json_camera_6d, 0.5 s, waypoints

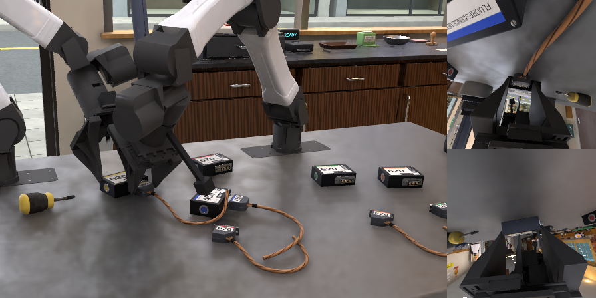R -194 41 985, 48 82 -30, 73 -19 66, 70. L -136 63 944, -43 60 68, -74 20 -65, 45. Camera 385, 3 -95 -32
{"right": {"position": [-0.194, 0.041, 0.985], "rotation": [-0.489, 0.534, 0.690, 0.728, -0.186, 0.660], "gripper": 0.070}, "left": {"position": [-0.136, 0.063, 0.944], "rotation": [0.521, 0.777, -0.354, -0.737, 0.199, -0.646], "gripper": 0.045}}

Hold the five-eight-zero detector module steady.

{"right": {"position": [-0.193, 0.042, 0.983], "rotation": [-0.479, 0.524, 0.705, 0.749, -0.175, 0.639], "gripper": 0.060}, "left": {"position": [-0.120, 0.041, 0.920], "rotation": [0.591, 0.737, -0.328, -0.678, 0.234, -0.696], "gripper": 0.045}}
